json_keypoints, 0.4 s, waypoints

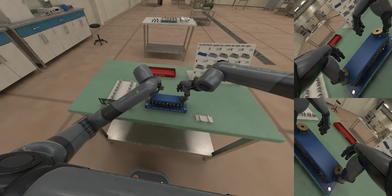R 570 -145 99, 2 1 -100, 96 29 2, 66, tips 18 3 123, 27 86 125, 6 86 125, -16 86 121. L 567 24 98, 1 -1 -100, -94 34 -1, 65, tips 17 -5 123, 27 -86 124, 6 -87 125, -16 -87 121. Base. Camera 126 12 543, 65 9 -75, 14 -99 0
{"right": {"points": [567.5, -145.5, 219.3, 529.1, -157.2, 98.3, 611.8, -132.5, 100.4], "thumb": [17.6, 3.2, 123.3], "index": [27.1, 85.9, 124.5], "middle": [5.6, 86.2, 124.6], "ring": [-16.1, 86.2, 121.0]}, "left": {"points": [565.5, 25.7, 218.5, 527.0, 39.0, 97.9, 606.9, 9.7, 99.1], "thumb": [16.8, -4.8, 123.5], "index": [27.2, -86.4, 124.5], "middle": [5.6, -86.5, 124.7], "ring": [-16.2, -86.7, 121.2]}, "base": [0.0, 0.0, 0.000]}

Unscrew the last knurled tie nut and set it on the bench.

{"right": {"points": [601.0, -135.7, 219.3, 564.1, -147.3, 98.1, 644.6, -122.4, 100.5], "thumb": [16.4, 7.8, 124.0], "index": [27.4, 87.4, 124.4], "middle": [5.6, 87.6, 124.5], "ring": [-16.4, 87.7, 121.0]}, "left": {"points": [599.2, 12.6, 218.5, 561.1, 25.7, 97.7, 641.2, -3.4, 99.3], "thumb": [16.9, -6.6, 123.3], "index": [27.4, -88.1, 124.4], "middle": [5.6, -88.3, 124.6], "ring": [-16.4, -88.6, 121.1]}, "base": [-0.1, 0.0, -0.002]}
